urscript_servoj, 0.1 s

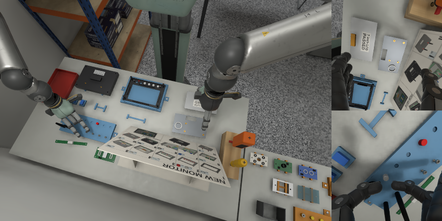R joints 82 54 -110 95 -57 -5 80, 523 -310 42, 8 10 -99, 64 76 13, 14, tips 0 -17 129, 23 101 131, 0 15 130, -23 101 131. L joints 117 53 -129 133 -68 1 -4, 383 260 186, -1 1 -100, 98 19 -1, 126, tips 0 76 145, 23 -74 147, 0 -74 147, -23 -74 147. Torso joints 823. Base. Camera 642 184 789, -33 -11 -94, -26 97 -2
servoj([1.4344, 0.9342, -1.9174, 1.6550, -0.9950, -0.0949, 1.3959]) # right
rq_move(226) # right
set_thumb([0.000, -0.017, 0.129]) # right
set_index([0.023, 0.101, 0.131]) # right
set_middle([0.000, 0.015, 0.130]) # right
set_ring([-0.023, 0.101, 0.131]) # right
servoj([2.0488, 0.9242, -2.2461, 2.3287, -1.1847, 0.0215, -0.0704]) # left
rq_move(0) # left
set_thumb([0.000, 0.076, 0.145]) # left
set_index([0.023, -0.074, 0.147]) # left
set_middle([0.000, -0.074, 0.147]) # left
set_ring([-0.023, -0.074, 0.147]) # left
set_torso([0.823])
set_base([0.000, 0.000, 0.0000])

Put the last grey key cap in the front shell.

servoj([1.4221, 0.9269, -1.9186, 1.6438, -0.9840, -0.0979, 1.3914]) # right
set_thumb([0.000, -0.017, 0.128]) # right
set_index([0.023, 0.103, 0.128]) # right
set_ring([-0.023, 0.103, 0.128]) # right
set_base([0.000, 0.000, 0.0001])
